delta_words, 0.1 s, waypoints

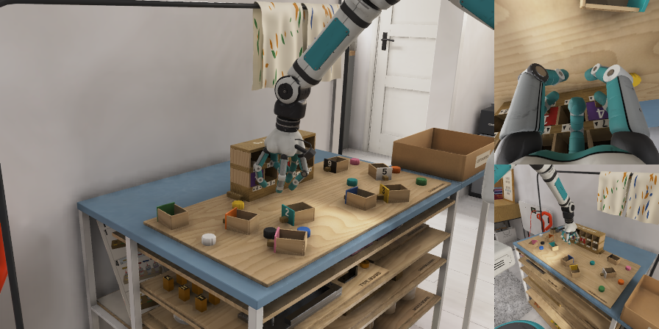R 89 425 1223, -9 99 10, -93 -12 34, 48, tips 0 -34 146, 33 -11 147, 24 33 146, 13 -17 93, -39 -13 146. Base. Camera 487, 0 30 96, 100 -1 0

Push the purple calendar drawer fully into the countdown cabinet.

R right 14 up 9 near 8 tipleft 1 open 5t500500498i500500500m500510501r500500501l500500500 B500500500
